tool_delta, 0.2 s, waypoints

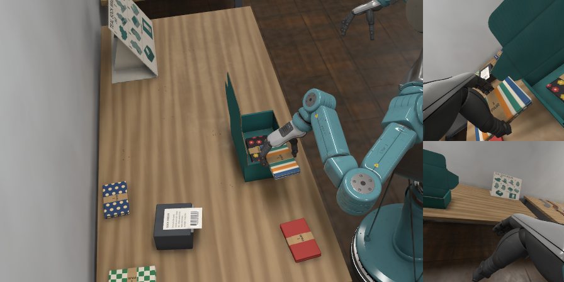R 471 1149 1674, -16 91 -39, -93 0 37, 91, tips 15 -6 125, 21 100 126, 4 100 126. L 123 1154 1070, -1 100 -1, 96 1 27, 75, tips 15 -2 124, 21 -92 126, 4 -92 125. Base. Camera 2119, -5 71 71, 100 7 0

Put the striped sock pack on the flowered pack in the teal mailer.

R500501500500499500501t500500500i500501500m500500500 L562510516499501501486t500483500i499511500m500505500 B500499500
